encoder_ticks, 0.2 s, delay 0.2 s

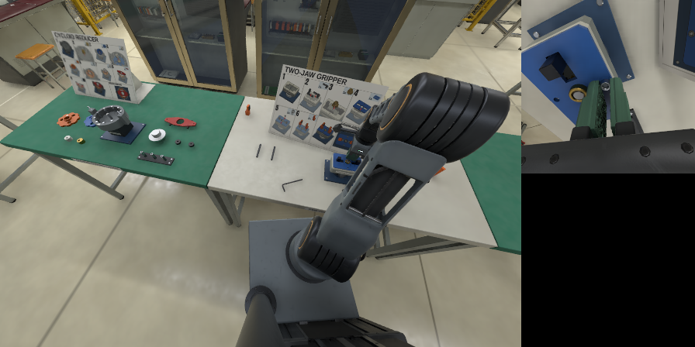R joints 33 20 114 0 45 85, 405 -225 98, 1 -1 -100, 88 -47 1, 9. Torso joints 449. Base. Camera 7 163 661, 51 -3 -86, -5 -100 0
2425,2280,3341,2048,2563,3013,9,449,0,0,2048

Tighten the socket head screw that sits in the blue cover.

2425,2280,3342,2048,2563,3014,24,449,0,0,2048
